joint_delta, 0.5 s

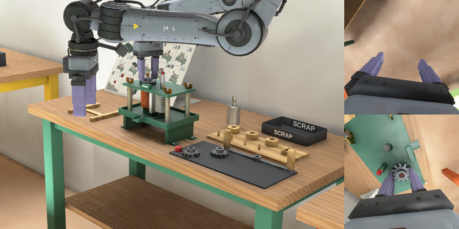R joints 21 17 31 53 -18 -79 37, 472 -543 207, -1 0 -100, 81 58 0, 41. L joints 20 -4 -12 76 1 -96 11, 536 139 293, 0 0 -100, 0 100 0, 94. Torso joints 757. Camera 230 1414 673, 8 -95 -29, -100 -9 2

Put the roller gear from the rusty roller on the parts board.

R497500496498503510501473
